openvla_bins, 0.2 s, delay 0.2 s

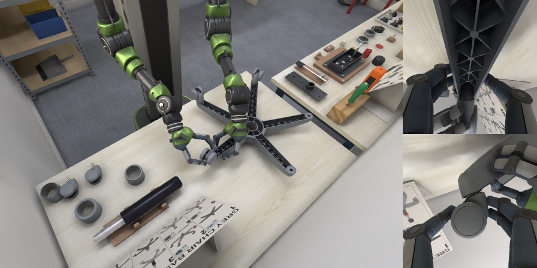R 23 81 845, 81 58 11, 55 -81 22, 47, tips 0 -30 145, 12 33 147, -12 34 147. L 78 74 913, -48 78 40, 69 62 -39, 33, tips 0 24 145, 12 -26 147, -12 -26 147. Base. Camera 855, 4 -56 -83

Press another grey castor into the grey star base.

101 119 119 130 116 142 152 128 116 128 128 138 128 128 138 128 136 116 110 127 125 121 124 128 139 128 128 117 128 128 116 128 128 128 128
